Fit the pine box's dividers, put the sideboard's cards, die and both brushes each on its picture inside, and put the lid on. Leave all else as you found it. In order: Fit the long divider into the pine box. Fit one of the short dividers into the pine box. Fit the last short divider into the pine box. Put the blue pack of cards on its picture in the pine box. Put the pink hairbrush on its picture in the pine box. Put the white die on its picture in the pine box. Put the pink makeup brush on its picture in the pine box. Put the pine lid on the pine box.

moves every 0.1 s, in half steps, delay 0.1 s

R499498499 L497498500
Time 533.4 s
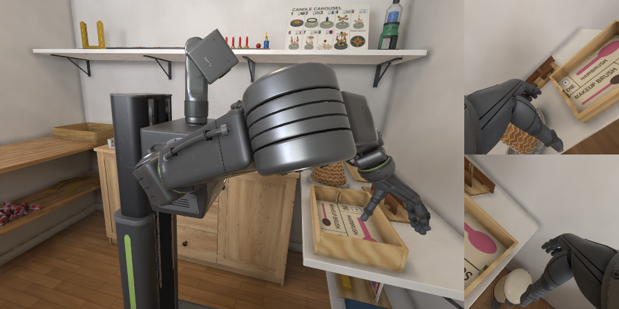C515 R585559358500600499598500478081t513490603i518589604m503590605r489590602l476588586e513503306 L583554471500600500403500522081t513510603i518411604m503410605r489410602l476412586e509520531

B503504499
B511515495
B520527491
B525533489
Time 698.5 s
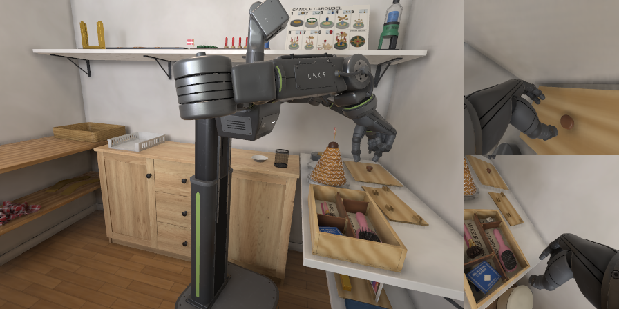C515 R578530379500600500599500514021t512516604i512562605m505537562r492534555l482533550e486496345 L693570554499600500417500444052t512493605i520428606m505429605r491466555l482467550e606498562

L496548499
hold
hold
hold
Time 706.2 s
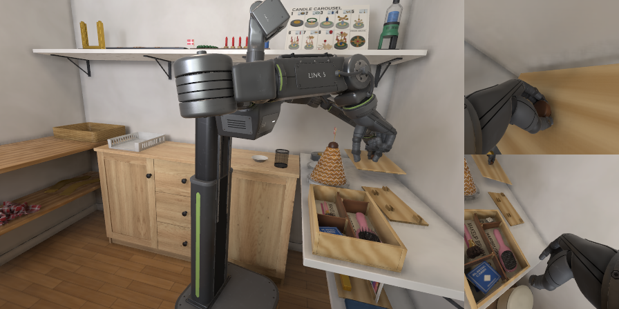C515 R578530379500600500599500514021t512516604i512562605m505537562r492534555l482533550e486495345 L688575548500600500417499444018t513477604i520446606m506448604r492464547l482465543e605499563

Re501500501 L455470373e519484476
L452472368e524486468
L451474366500502500500e527484459
L451476366500506500500e529484455
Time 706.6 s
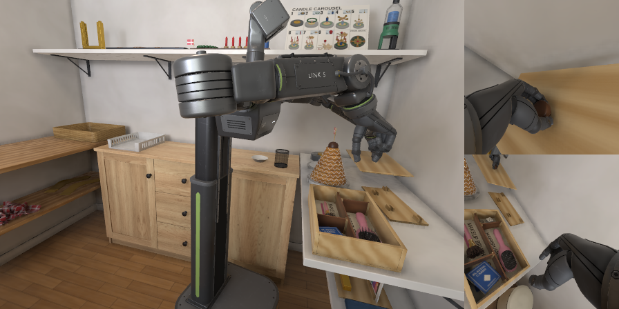C515 R578530379500600500599500514021t512516604i512562605m505537562r492534555l482533550e486495345 L683572531500600500417500444018t513477604i520446606m506448604r492464547l482465543e606497560

L448478366500508500500
L447480368500512500500
L445484369500512500500t500487496i499508498m499507497
L444488371500516500500
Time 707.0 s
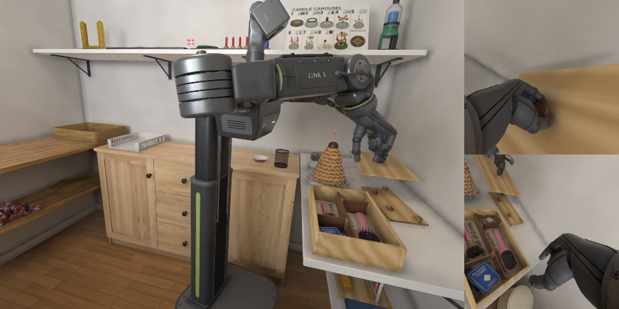C515 R578530379500600500599500514021t512516604i512562605m505537562r492534555l482533550e486495345 L675569510500600500415500447018t513477604i520446606m506448604r492464547l482465543e611495553

L444490371500518500500e532484427
L441490373499522501500e531476423
L438490379499524501500e527472424
L434490386501530501500
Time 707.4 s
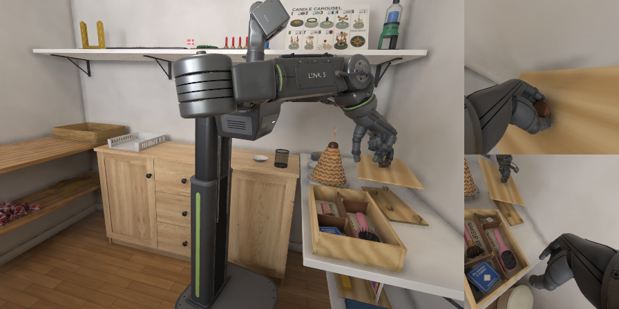C515 R578530378500600500599500514021t512516604i512562605m505537562r492534555l482533550e486495345 L665568488500600500410500456018t512478604i520446606m505448604r492464547l482465543e615494543

L432490393500534500500
L429490401500540500500
L426490407499544501500
L422490414499548501500
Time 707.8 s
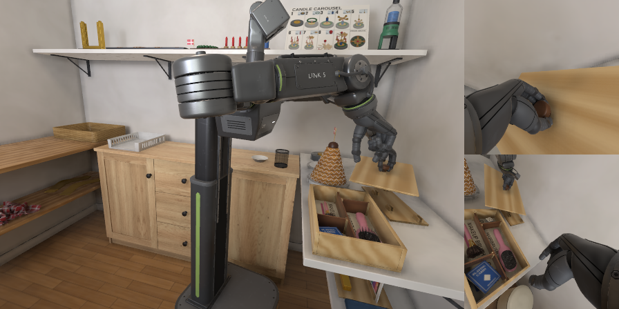C515 R578530378500600500599500514021t512516604i512562605m505537562r492534555l482533550e486495345 L655567471500600500404500473018t512478604i520446606m505448604r492464547l482465543e618492534

L421490418499552501500
L422490423500554500500
L422490425500556500500
L426490430500556500500e505494473
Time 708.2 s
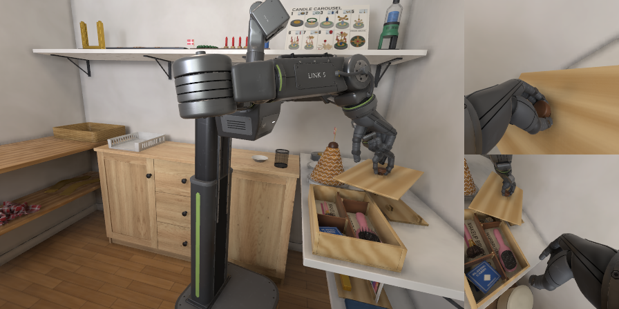C515 R578530378500600500599500514021t512516604i512562605m505537562r492534555l482533550e486495345 L643566458500600500400500500018t512478604i520446606m505448604r492464547l482465543e619491529

L429492435499556501500e503492475
L436492440499556501500t502487497e502490473
L440494447499556501500e502492482
L448494453500556500500e502494487
